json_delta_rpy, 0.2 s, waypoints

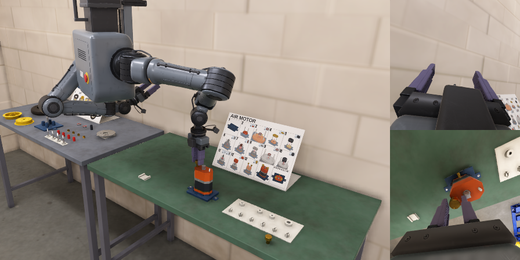R 302 -289 1007, 0 0 -100, 12 -99 0, 31. L 328 233 1246, 86 0 51, 0 -100 0, 94. Base. Camera -401 -1396 1640, 49 80 -35, 85 -52 2

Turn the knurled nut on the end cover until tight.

{"right": {"position": {"x": 1.0, "y": -0.3, "z": 0.0}, "rotation": {"roll": 0.0, "pitch": 0.0, "yaw": 29.0}}, "left": {"position": {"x": 0.2, "y": -0.1, "z": 0.3}, "rotation": {"roll": 0.0, "pitch": 0.1, "yaw": 0.0}}, "base": {"forward": 0.1, "left": 0.1, "turn_left": 0.0}}
